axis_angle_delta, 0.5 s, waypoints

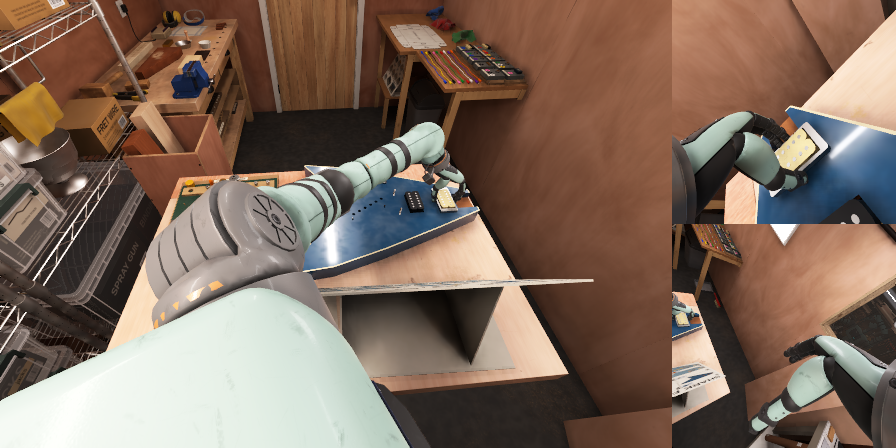R 341 37 574, 0 0 -100, 100 0 0, 81, tips 13 -10 103, 18 89 104, 3 90 105. L 576 419 54, -1 -1 -100, -91 42 1, 42, tips 13 -11 104, 20 -66 105, 6 -66 105. Base. Head 60 49. Camera 32 70 604, 32 57 -75, 87 -50 0

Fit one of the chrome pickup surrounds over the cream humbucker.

right position: 0.0 0.0 0.0; rotation: 0.03 0.99 -0.17 0.1
left position: 0.0 0.0 -0.1; rotation: 0.68 -0.27 0.68 0.7; gripper: 5.2; thumb: 0.0 0.6 0.0; index: 0.0 -0.7 0.0; middle: 0.0 -0.7 0.0
base: 0.0 0.0 0.0
head: -0.1 -0.1
